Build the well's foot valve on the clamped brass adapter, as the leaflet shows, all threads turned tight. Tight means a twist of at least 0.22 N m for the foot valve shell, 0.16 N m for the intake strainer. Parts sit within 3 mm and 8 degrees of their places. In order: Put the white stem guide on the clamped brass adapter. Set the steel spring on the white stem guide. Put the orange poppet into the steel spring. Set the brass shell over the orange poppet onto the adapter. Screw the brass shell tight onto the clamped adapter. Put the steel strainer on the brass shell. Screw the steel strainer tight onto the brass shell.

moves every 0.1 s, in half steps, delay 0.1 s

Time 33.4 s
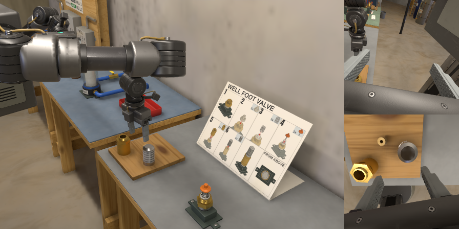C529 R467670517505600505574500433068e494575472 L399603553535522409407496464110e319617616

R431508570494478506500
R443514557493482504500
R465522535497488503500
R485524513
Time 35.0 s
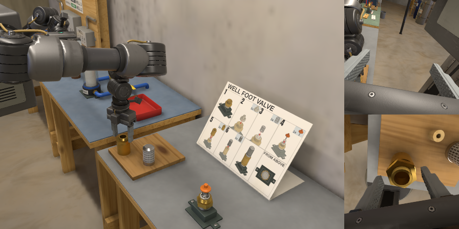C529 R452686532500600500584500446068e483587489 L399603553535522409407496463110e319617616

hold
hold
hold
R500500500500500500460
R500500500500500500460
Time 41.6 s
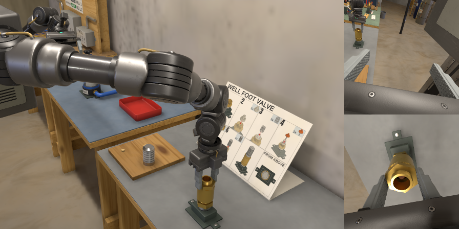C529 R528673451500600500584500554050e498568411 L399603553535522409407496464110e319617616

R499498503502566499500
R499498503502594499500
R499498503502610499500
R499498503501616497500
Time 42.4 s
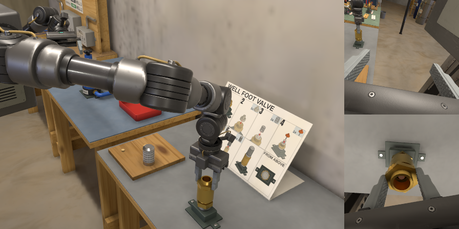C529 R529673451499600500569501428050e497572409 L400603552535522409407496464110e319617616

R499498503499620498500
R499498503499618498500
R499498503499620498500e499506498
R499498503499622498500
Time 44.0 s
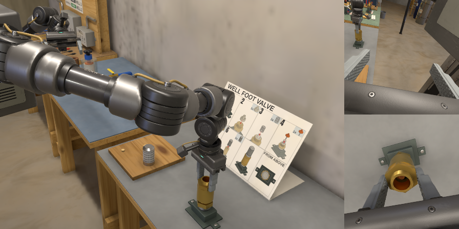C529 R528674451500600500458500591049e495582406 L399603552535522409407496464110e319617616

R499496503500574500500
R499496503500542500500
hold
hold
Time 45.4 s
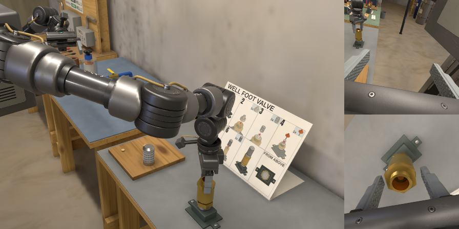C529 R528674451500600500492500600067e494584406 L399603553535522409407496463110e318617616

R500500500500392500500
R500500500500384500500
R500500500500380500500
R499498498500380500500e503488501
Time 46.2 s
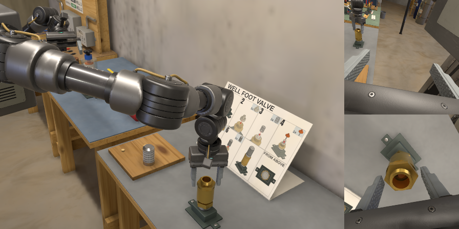C529 R528674451500600500404500470067e496579407 L399603553535522409407496463110e319617616

R500498500500380500500
R498500501500380500500
R500500500499382498500
R500498500499378498500e503486503
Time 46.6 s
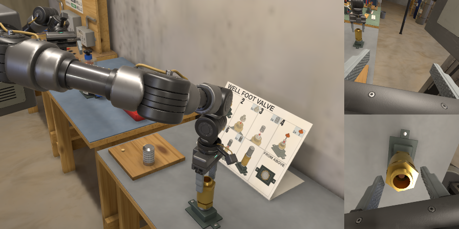C529 R528673451500600500462500408067e496577407 L399603553535522409407496463110e319617616

R500498500500380500500
R500498500500382500500
R500500500500380500500
R500500500500378500500e505484509
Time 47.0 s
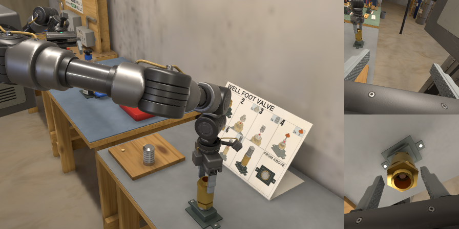C529 R528673451500600500538500407067e496575408 L399603553535522409407496463110e319617616

R500500500500380500500
R500498500500380500500
R498500501500382500500
R500500500500380500500
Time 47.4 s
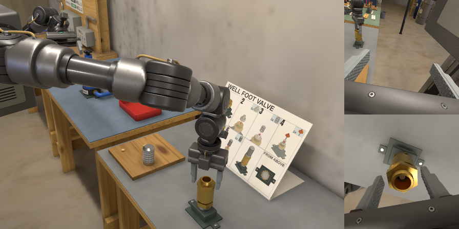C529 R528673451500600500596500471067e497572409 L399603553535522409407496463110e319617616

R500500500500380500500e506482511
R499498498500404500500
R500498500500446500500
R500500500500480500460
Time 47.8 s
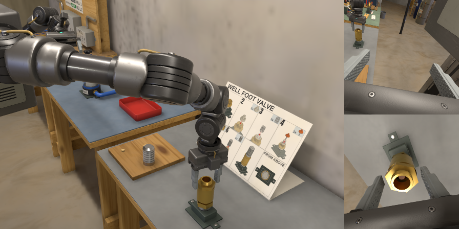C529 R528673451500600500589500546066e497568411 L399603553535522409407496464110e319617616

R500500500500494500460
R500500500500500500460
hold
R500500500500500500460
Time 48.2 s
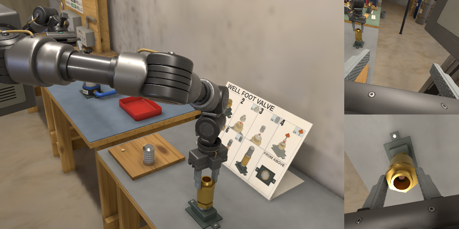C529 R528673451500600500588500548050e497568411 L399603553535522409407496463110e319617616

R500500500500500500490
R500500500500518500490
R500500500500550500490
R500500500500582500500
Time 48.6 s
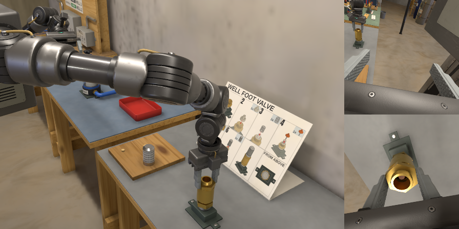C529 R528673451500600500594500533049e497569410 L399603553535522409407496463110e319617616

R498500501500604500500
R498500501500614500500
R498500501500618500500
R498500501500620500500
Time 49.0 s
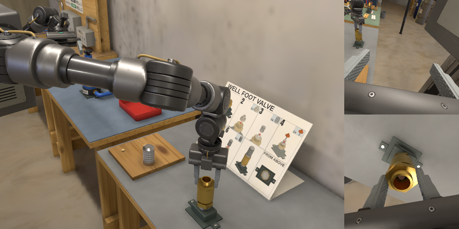C529 R529673451500600500589500455049e497572409 L400603553535522409407496463110e319617616

R496500501500616500500e499506498
R496500501500618500500
R496500501500618500500
R496500501500618500500
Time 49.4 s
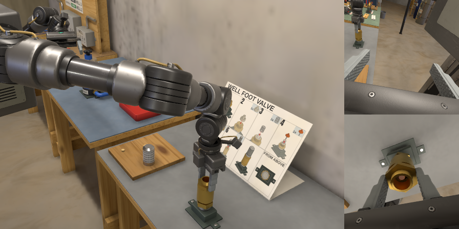C529 R529673451500600500523500403049e496574408 L400603553535522409407496463110e319617616

R494500502500618500500
R494500502500616500500
R495500504500618500500
R495500504500618500500e497508497
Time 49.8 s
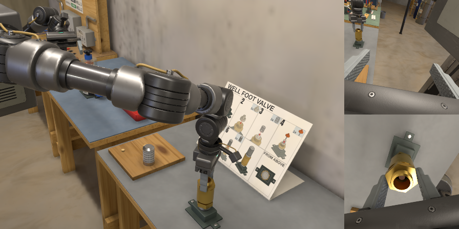C529 R529673451500600500450500414050e496577407 L400603553535522409407496464110e319617616

R495500504500616500500
R496500506500618500500
R497500505500618500500
R497500505500618500500e497508497
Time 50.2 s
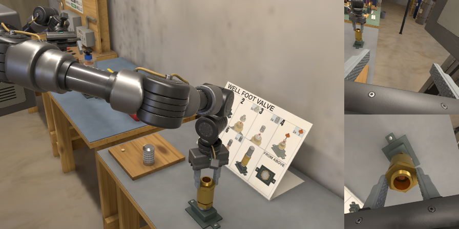C529 R528674451500600500400500494050e495580407 L399603552535522409407496464110e319617616

R497500505499618498500
R497500505499620498500
R499500504499618498500
R499500504499618498500e497508499
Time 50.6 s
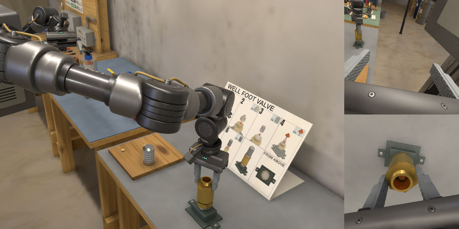C529 R528674451500600500423500564050e495581406 L399603552535522409407496463110e319617616

R499500504499618498500
R499500504499606498500
R501500504499586498500
R501500504499556498500
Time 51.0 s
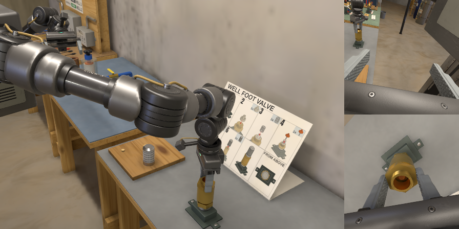C529 R528674451500600500499500600049e494584406 L399603553535522409407496463110e319617616

R501500504499526498500
hold
hold
R501500502499498498517
hold
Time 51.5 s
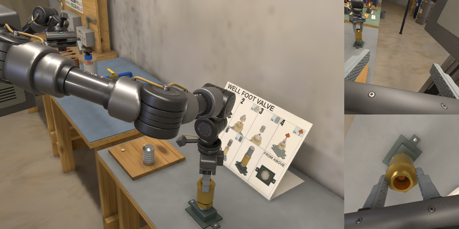C529 R528674451500600500511500599049e494584406 L399603553535522409407496463110e319617616

hold
R501500502
R500500500500494500500
R500500500500464500500
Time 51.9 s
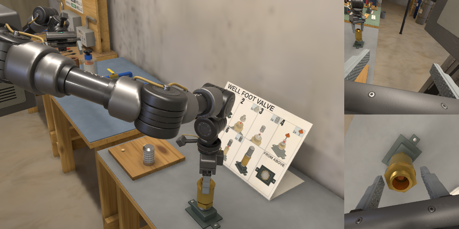C529 R528674451500600500511500599067e494584406 L399603553535522409407496463110e319617616

R500500500500428500500e503486501
R500500500500400500500
R500498500500386500500
R498500501500382500500
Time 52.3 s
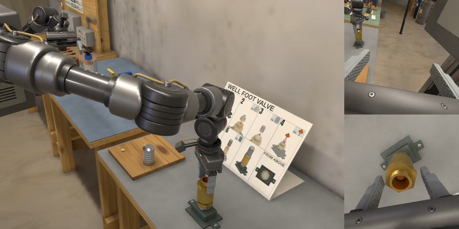C529 R528674451500600500455500589067e495582406 L399603553535522409407496463110e319617616

R499500498498380501500
R499500498498380501500
R500500500500380500500e503486503
R501500502500380500500
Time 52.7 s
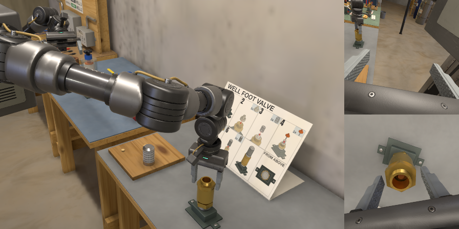C529 R528674451500600500406500533067e495581407 L399603553535522409407496463110e319617616

R500498500500378500500
R500500500500382500500
R500500500500380500500
R500500500500380500500e504486505
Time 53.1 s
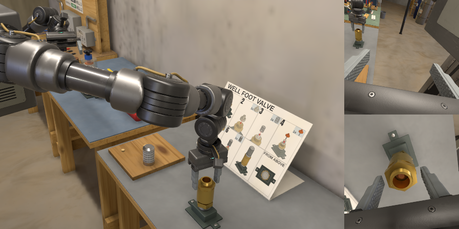C529 R528674451500600500421500439067e496578407 L399603553535522409407496463110e319617616

R500498500500380500500
R500498500500380500500
R498500501500382500500
R498500501500382500500e501482504
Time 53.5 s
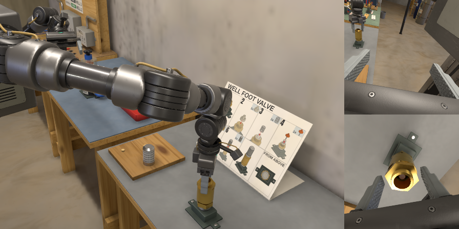C529 R528674451500600500497500400067e496576408 L399603553535522409407496463110e319617616

R500500500500378500500
R500500500500380500500
R500500500500380500500
R500498500500380500500
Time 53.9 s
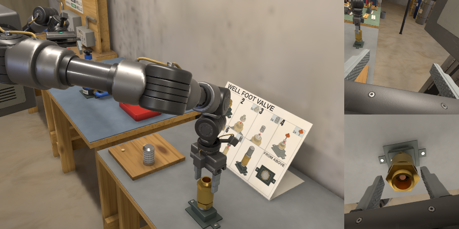C529 R528674451500600500568500426067e497573409 L399603553535522409407496463110e319617616

R499498498500382500500
R499500498500382500500e504486507
R500500500500388500500
R500500500500424500500
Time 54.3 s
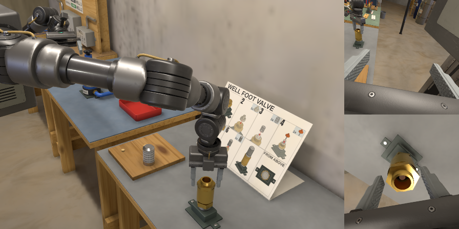C529 R528674451500600500599500516067e497570410 L399603553535522409407496464110e319617616

R501500502500464500460
R500500500500490500460
R500500500500498500460
R500500500500500500460
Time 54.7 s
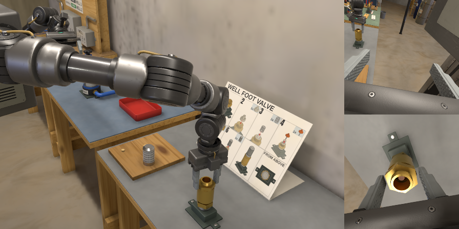C529 R528674451500600500591500541053e497570411 L399603553535522409407496463110e319617616

R500500500500500500490
R500500500500500500490
R500500500500506500490
R500500500500534500500
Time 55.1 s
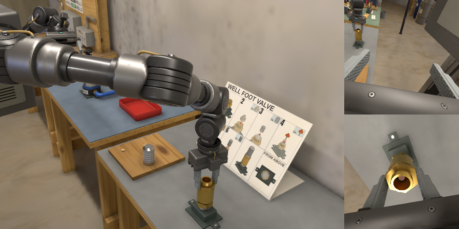C529 R528674451500600500592500539049e497570411 L399603553535522409407496463110e319617616

R500500500500566500500
R500500500500594500500
R498500501500610500500e499510496
R497500499500618500500
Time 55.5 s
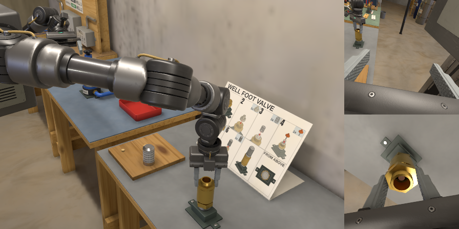C529 R528674451500600500599500489049e497571410 L399603553535522409407496463110e319617616

R497500499500620500500
R496500499500618500500
R496500501500616500500e499510498
R496500501500618500500
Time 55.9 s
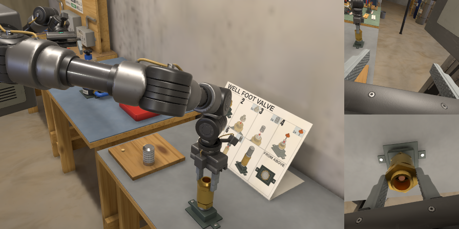C529 R529674451500600500555500417049e497574409 L400603553535522409407496463110e319617616

R496500501500620500500
R494500502500618500500
R494500502500616500500
R495500504500618500500e497504497
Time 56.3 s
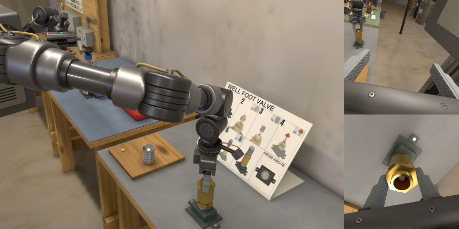C529 R529674451500600500462500408049e496577408 L400603553535522409407496464110e319617616

R495500504500618500500
R495500504500618500500
R496500506499618498500
R496500506499618498500
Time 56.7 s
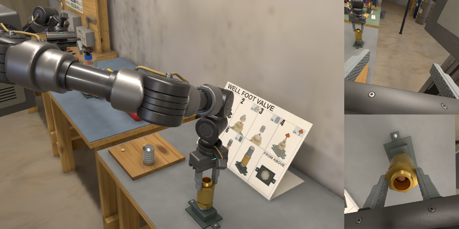C529 R529674450500600500408500460050e496578407 L400603552535522409407496464110e319617616

R497500505500616500500
R497500505502618499500
R497500505502618499500e499506498
R500500506501620497500
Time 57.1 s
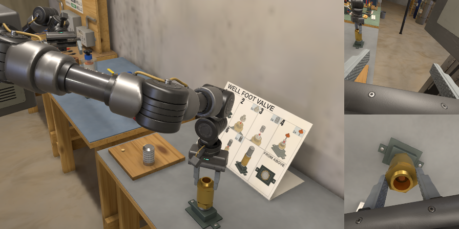C529 R528674450500600500410500543050e495581406 L399603553535522409407496463110e319617616

R500500506501618497500
R499500504499618498500
R501500504499614498500
R501500504499596498500
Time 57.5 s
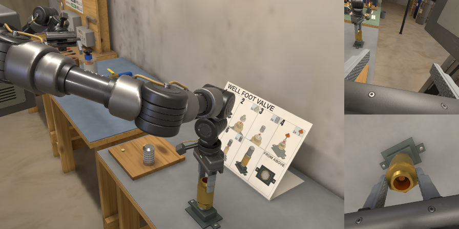C529 R528674451499600500485500599049e494584406 L399603553535522409407496463110e319617616

R501500504499572498500
R501500504499540498500e501498502
hold
R501500502499502498500
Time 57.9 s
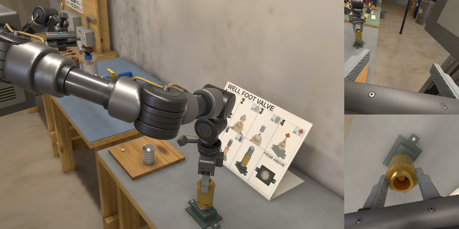C529 R528674451499600500519500598049e494584406 L399603553535522409407496463110e319617616

hold
R501500502499500498517
hold
hold
hold
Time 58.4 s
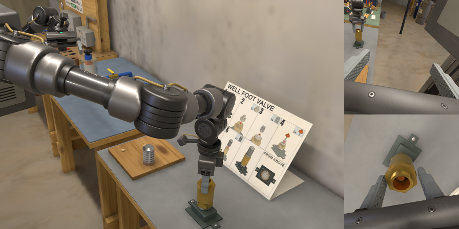C529 R528674451500600500520500598067e494584406 L399603553535522409407496463110e319617616

R500500500500494500500
R500500500500462500500
R500500500500428500500
R500500500500402500500
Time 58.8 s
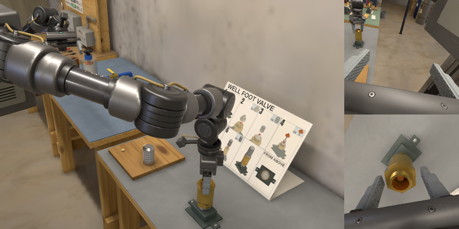C529 R528674451500600500501500600066e494584406 L399603553535522409407496463110e319617616

R500498500500386500500
R500500500500380500500e503486501
R500500500500380500500
R500498500500382500500
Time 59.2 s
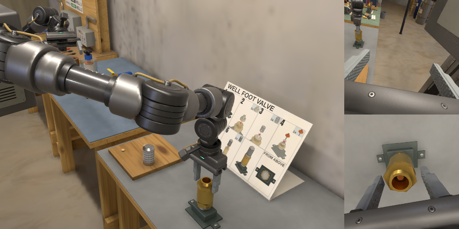C529 R528674451500600500420500560066e495582407 L399603553535522409407496463110e319617616

R500500500500382500500
R500500500500380500500
R500500500500380500500e504484505
R498498501500378500500
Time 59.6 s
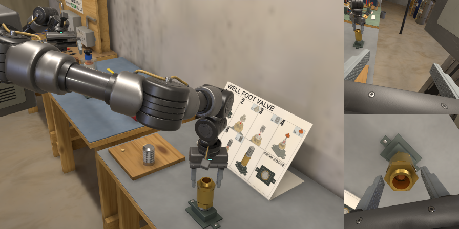C529 R528675451500600500403500477066e496580407 L399603553535522409407496463110e319617616

R500498500499378498500
R500500500500378500500
R500500500500380500500
R500500500500380500500e504488505
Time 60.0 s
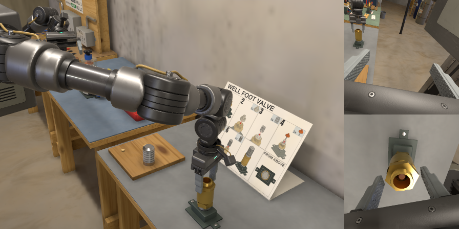C529 R528674451500600500457500410066e496578408 L399603553535522409407496463110e319617616

R500500500500380500500
R500500500500380500500
R498500501500382500500
R500500500500380500500e502482506
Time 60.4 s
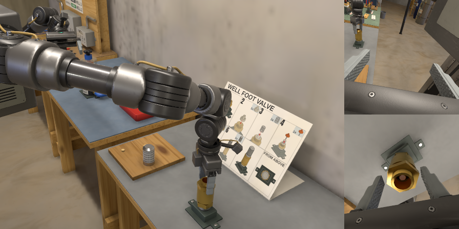C529 R528675451500600500532500405066e496576408 L399603553535522409407496463110e319617616

R500500500500380500500
R500498500500380500500
R499500498500382500500
R499500498500380500500
